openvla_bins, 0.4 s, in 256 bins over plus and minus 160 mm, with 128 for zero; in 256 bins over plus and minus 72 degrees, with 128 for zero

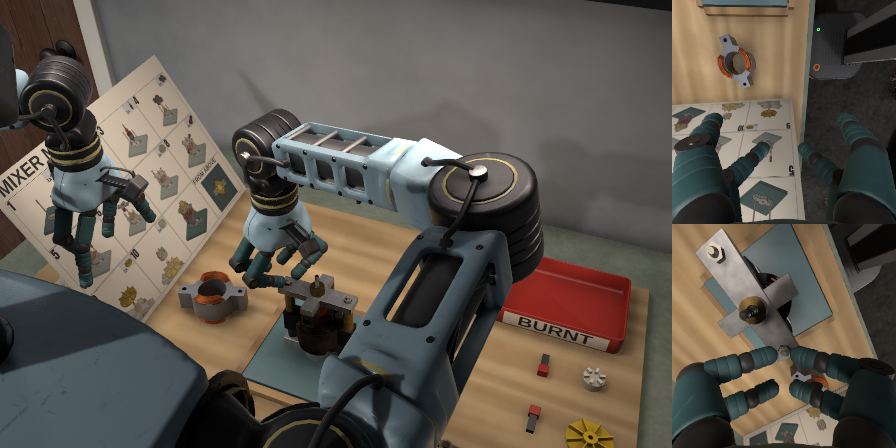R -75 76 910, 1 77 63, -82 37 -44, 10, tips 19 -13 109, 19 13 109, -19 13 108, -19 -13 109. L -306 25 870, 2 77 63, -39 59 -71, 112, tips 19 64 132, 19 -71 129, -19 -24 131, -19 24 131. Base. Camera 780, -1 -77 -64

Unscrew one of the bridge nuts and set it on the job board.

133 127 129 128 155 150 23 128 128 128 128 128 128 128 129 129 128 128 128 128 128 128 128 128 128 255 128 128 128 128 128 128 128 128 128 128 128 128 128 128 128
